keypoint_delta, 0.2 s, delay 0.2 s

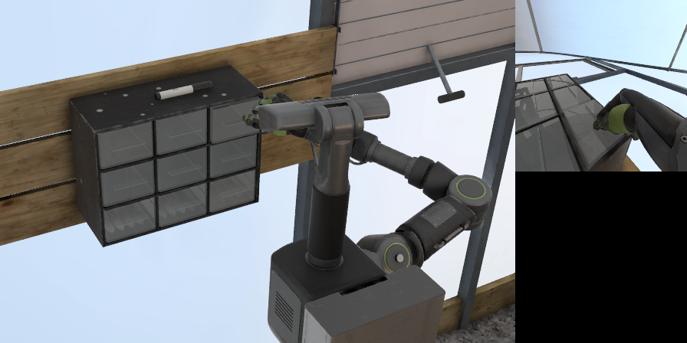R 18 938 1674, -86 32 39, -45 -83 -32, 0, tips 17 46 113, 19 63 112, 6 50 64, -12 46 58, -25 44 53. Camera 2187, 2 54 84, 100 -4 0

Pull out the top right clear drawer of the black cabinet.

R526499453501501500501501500t502520491i502486496m500500498r500501498l500500499
